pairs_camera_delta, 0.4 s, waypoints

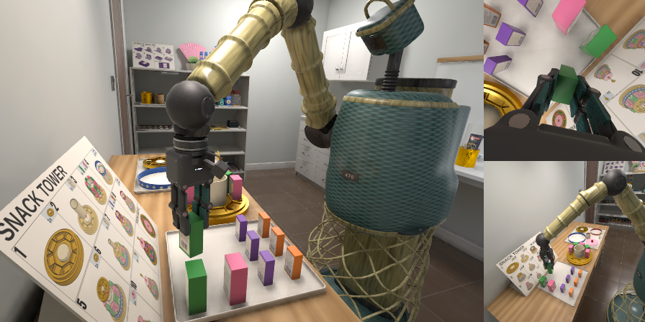R -105 120 536, -5 96 29, -75 15 -64, 31. Camera 400, 5 -96 -29

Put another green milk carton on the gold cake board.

position x=-3 y=-16 z=+41 rotation rx=+1.9 ry=-35.4 rz=-10.8 grip=-2
